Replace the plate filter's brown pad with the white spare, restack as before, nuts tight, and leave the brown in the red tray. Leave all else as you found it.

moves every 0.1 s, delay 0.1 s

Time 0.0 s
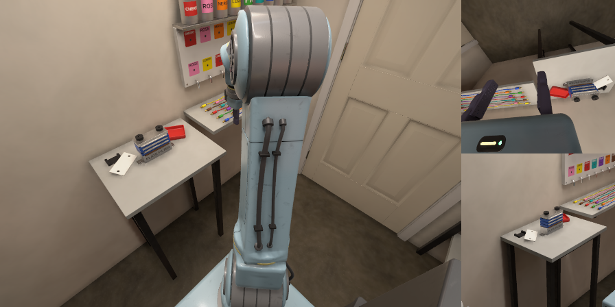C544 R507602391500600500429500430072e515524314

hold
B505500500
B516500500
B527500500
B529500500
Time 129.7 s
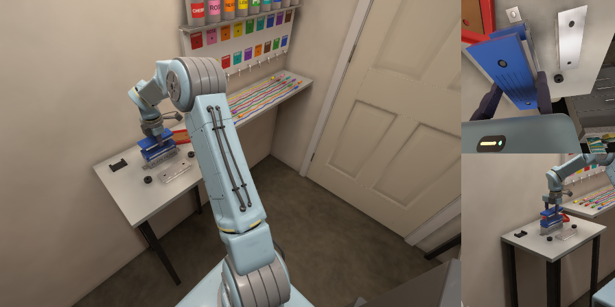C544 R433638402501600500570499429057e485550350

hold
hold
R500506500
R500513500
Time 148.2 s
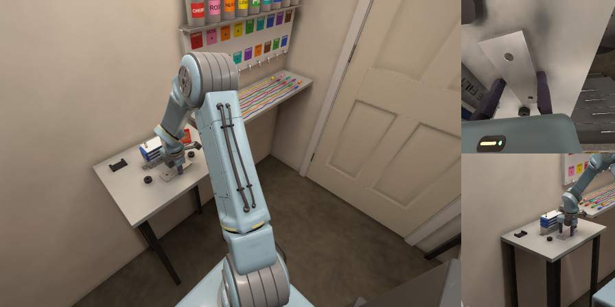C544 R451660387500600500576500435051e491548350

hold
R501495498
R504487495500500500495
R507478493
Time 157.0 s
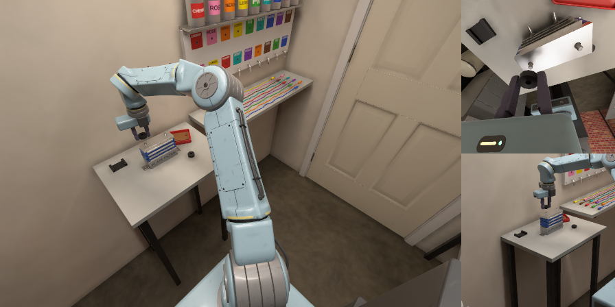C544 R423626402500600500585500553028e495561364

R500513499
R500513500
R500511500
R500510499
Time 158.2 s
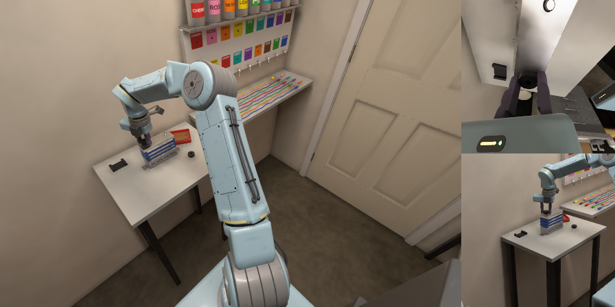C544 R424632398500600500588500453028e489555357

R497502494499551500500
R496502495499552500500
R495502496500552500500
R495502497499553500500e489498493
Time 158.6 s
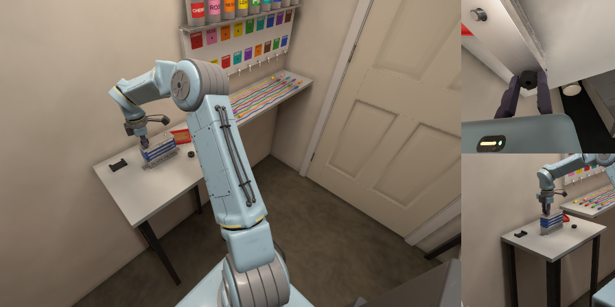C544 R421632396500600501530501405029e484552352

R494502498499553500500e489499494
R494502499499554500500e486499494
R494502500499555500500e486500493
R494502501499556500500e485502494
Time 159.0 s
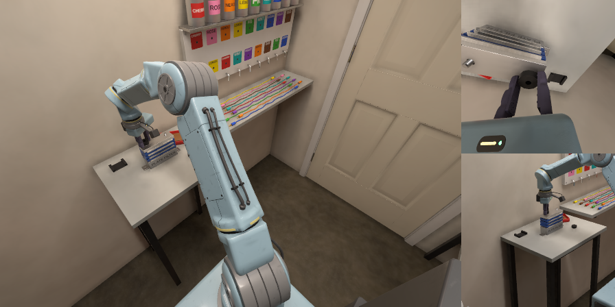C544 R419633397500600501451501413029e479552349

R495502503499556500500
R496502503499556500500
R497502504499557500500
R498502505499557501500
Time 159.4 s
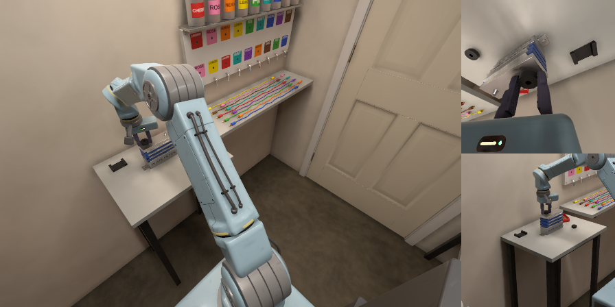C544 R417633399500600501402501479028e473552346

R499502505499557501500
R501502505499557501500
R502502504499556501500
R503502504499557501500e492501496
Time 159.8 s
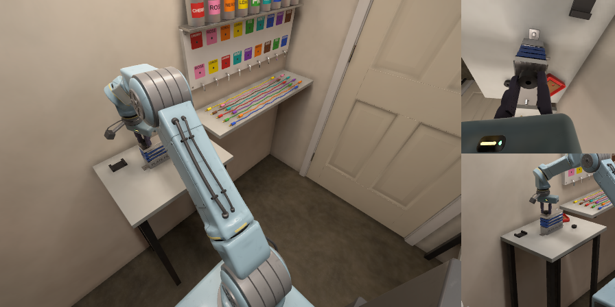C544 R417633402501600501420500559028e467553343

R504502503499557501500e493500495
R505502502500556501500e492500493
R505502501500556500500e492500491
R506502499500556501500
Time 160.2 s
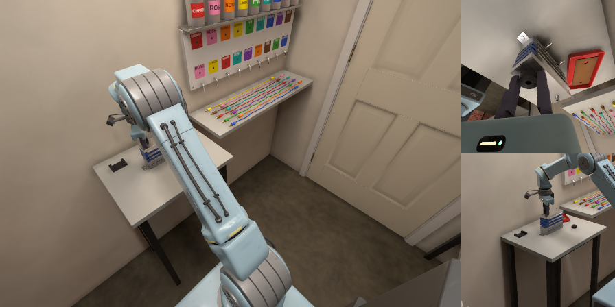C544 R420633403500600500492500600028e464554341

R506502498500557501500
R505502497500556500500
R505502496500556500500
R504502495500556500500
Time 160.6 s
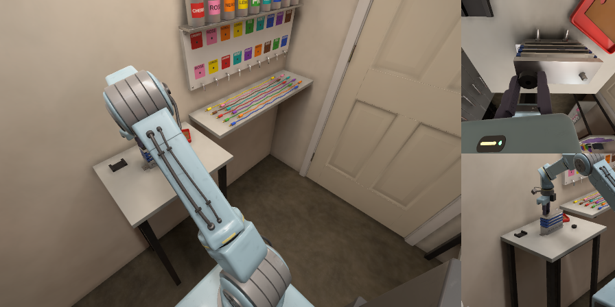C544 R423633402500600500570500571028e459553335

R503502495500544500500
R501502496500531500500
R501502497499524500500
R500502497499522500500
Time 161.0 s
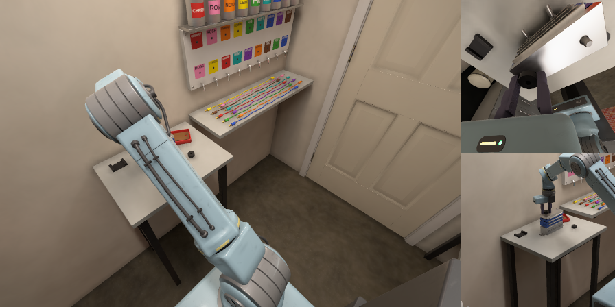C544 R424633401500600500597500526028e455553331

R501502497500521500500e487505491
R500502498500516500500e485507490
hold
hold
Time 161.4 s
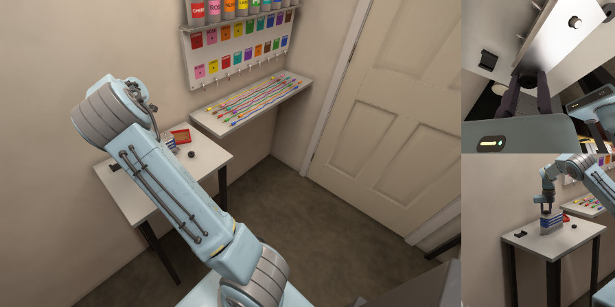C544 R424633400500600500600500504028e451555328

R500502500500500500510
hold
hold
hold
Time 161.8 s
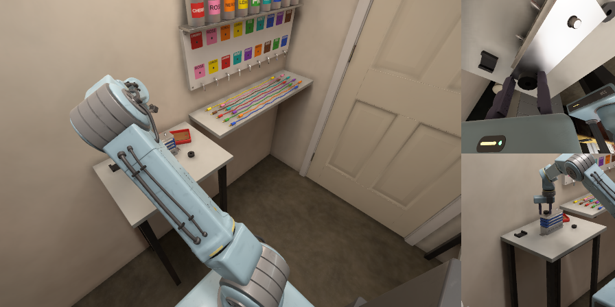C544 R424633400500600500600500504039e451555327

hold
R501499501500492500500e497502499
R502498503500480500500
R500499505500466500500
R499499507500453500500
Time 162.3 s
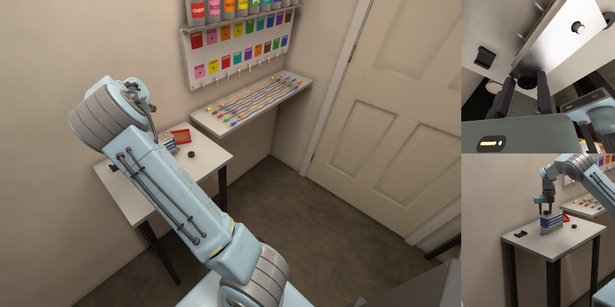C544 R424633401500600500597500525039e452555329

R496500508500446500500
R494500507500445500500
R493500505500444500500
R492500503500445500500
